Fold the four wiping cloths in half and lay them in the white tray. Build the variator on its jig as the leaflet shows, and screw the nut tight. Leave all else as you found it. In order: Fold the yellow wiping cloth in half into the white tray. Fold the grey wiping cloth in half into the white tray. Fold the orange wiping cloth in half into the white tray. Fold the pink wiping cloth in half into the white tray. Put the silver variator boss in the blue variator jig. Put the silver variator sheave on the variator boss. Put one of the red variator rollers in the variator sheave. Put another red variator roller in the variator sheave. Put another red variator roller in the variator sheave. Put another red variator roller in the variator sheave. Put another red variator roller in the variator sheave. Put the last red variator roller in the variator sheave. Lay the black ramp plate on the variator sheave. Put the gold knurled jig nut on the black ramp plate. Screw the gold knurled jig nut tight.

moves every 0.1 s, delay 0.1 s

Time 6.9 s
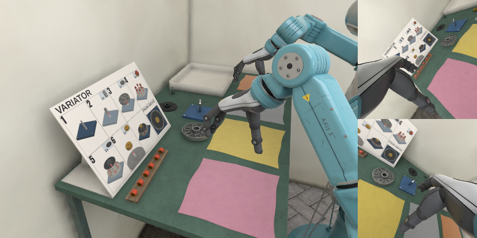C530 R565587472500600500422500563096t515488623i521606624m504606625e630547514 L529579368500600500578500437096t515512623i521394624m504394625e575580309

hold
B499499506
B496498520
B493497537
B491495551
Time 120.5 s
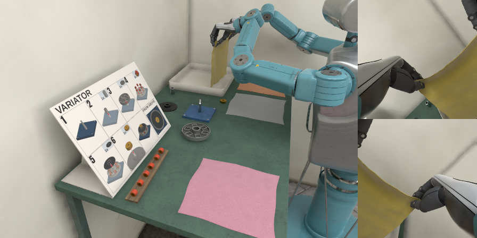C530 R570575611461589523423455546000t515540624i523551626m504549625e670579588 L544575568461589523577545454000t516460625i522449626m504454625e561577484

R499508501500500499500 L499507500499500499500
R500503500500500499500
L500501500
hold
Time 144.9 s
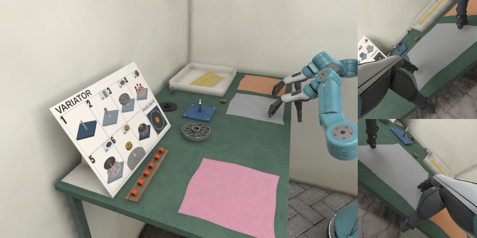C530 R631632531496600502407495537096t515488623i521606624m504606625e714606560 L612632485495600502593505463096t515512623i521398626m504394626e623609407

R500508500 L500507501
R500506500500500501500 L500507501
R500504500 L500505500
R500502500 L500502500
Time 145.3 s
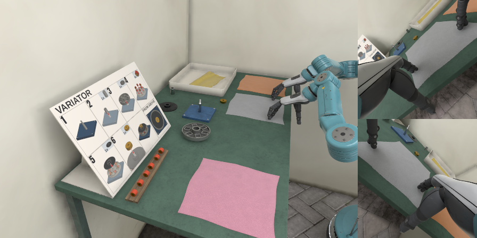C530 R631635531495600502407495537096t515488623i521606624m504606625e715607560 L612635485495600502593505463096t515512623i521398626m504394626e624610406

hold
Lm500499500
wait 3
R500501500 L500501500
R500502500 Lm500499499
hold
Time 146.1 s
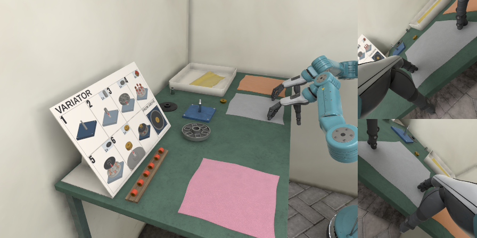C530 R631636531495600502407494537096t515488623i521606624m504606625e716608560 L612636485495600502593505463096t515513623i521398626m504394626e624610406

L499502500
hold
R501502500 L501501500i500495498
R505502498 L506501498i500494498
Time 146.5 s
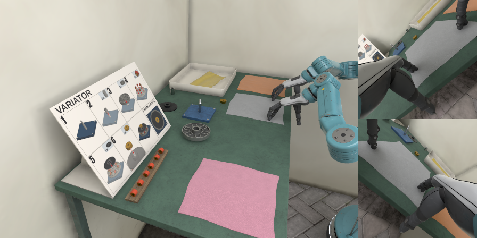C530 R631636531494600502407494537096t515488623i521606624m504606625e716608560 L612636485495600502593505463096t515513623i521399626m504394625e624611406

R511502496 L511502495i500494498m500500501
R514502495 L514501494i500495498
R515501494499500499500m500496501 L514501494i500498499m500503501
R514502494m500495501 L514502495i500501500m500504501
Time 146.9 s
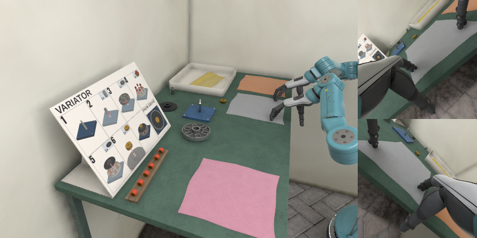C530 R634636530494600502407494537096t515488623i521606624m504610625e718609561 L616636484495600502593506463096t515513623i521393624m504390625e624612406

R514502495m500494501 L514502495m500505501
R514502495 L514502494m500506501
R513502495m500492502 L513502494m500507501
R509502497m500491502 L509502496i500497499
